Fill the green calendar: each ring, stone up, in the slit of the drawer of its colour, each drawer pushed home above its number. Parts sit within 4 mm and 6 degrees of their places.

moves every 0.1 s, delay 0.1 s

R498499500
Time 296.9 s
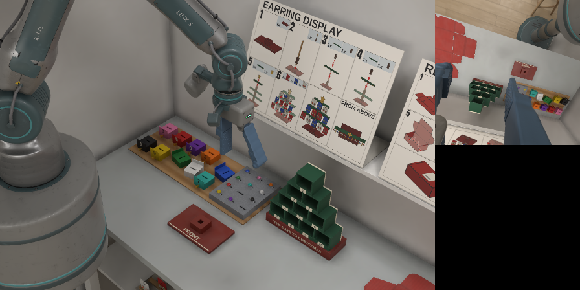C538 R505717526501600500427501569090e435588522

B500498500
B499493500
B498490500
hold
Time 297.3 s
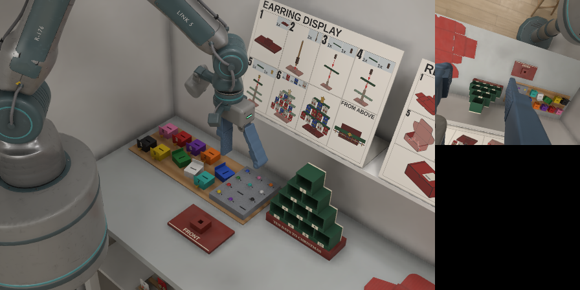C538 R507717524500600500427501569090e436588520

hold
B500499500
B499498500
B499496500
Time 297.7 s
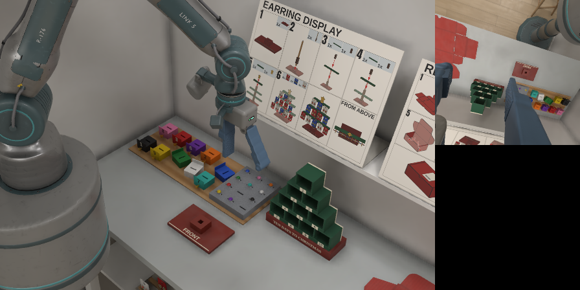C538 R507717524500600500427501569090e436588519

B499496500
B499495500
B499494500
B499493500
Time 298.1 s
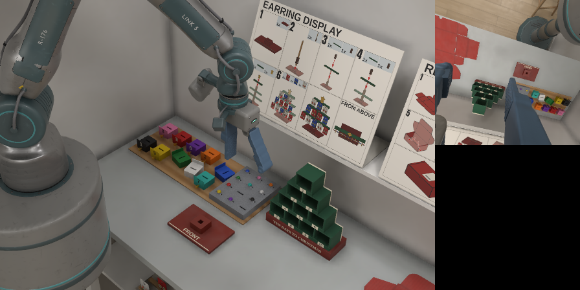C538 R508717522500600500427500569090e438588518

B498492500
B498491500
B498491500
B498491500
